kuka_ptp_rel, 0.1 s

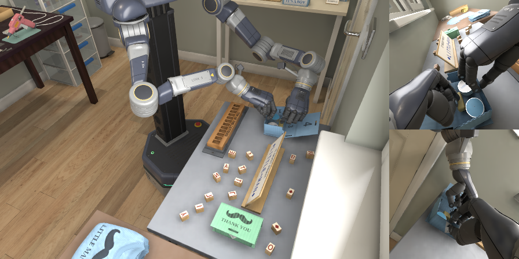R joints 25 69 -95 97 23 -53 61, 538 38 43, 27 14 -95, 84 46 30, 0, tips 15 43 122, 22 54 124, 3 54 124, -10 42 56, -22 42 51. L joints 18 54 -38 57 69 -79 -37, 594 68 28, -17 -24 -96, -56 82 -10, 0, tips 21 -45 81, 18 -46 123, 6 -44 74, -10 -40 66, -22 -38 59. Torso joints 456. Base. Camera 1028 -680 779, -58 44 -69, 64 76 -6

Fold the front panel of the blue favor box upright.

R: PTP_REL {A1 -0.38, A2 0.38, A3 0.24, A4 -0.44, A5 1.06, A6 -0.26, A7 -0.48}
L: SET_index({index_x 0.6, index_y 1.9, index_z -1.1})
